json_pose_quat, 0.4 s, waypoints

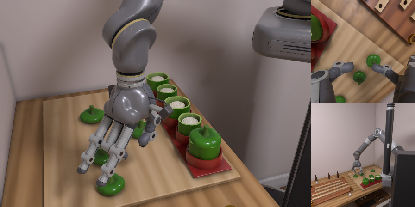R 351 517 107, 0 3 -100, 26 97 3, 46, tips 0 -36 158, 30 125 157, 0 33 160, -30 124 158. Base. Camera 62 1021 569, 36 -79 -50, -91 -41 -1
{"arm": {"position": [0.351, 0.517, 0.107], "rotation": [0.000, -0.129, -0.992, -0.015], "gripper": 0.046, "thumb": [0.000, -0.036, 0.158], "index": [0.030, 0.125, 0.157], "middle": [0.000, 0.033, 0.160], "ring": [-0.030, 0.124, 0.158]}, "base": [0.000, 0.000, 0.000]}

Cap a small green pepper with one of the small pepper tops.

{"arm": {"position": [0.395, 0.563, 0.081], "rotation": [-0.003, -0.129, -0.991, -0.021], "ring": [-0.030, 0.124, 0.157]}}
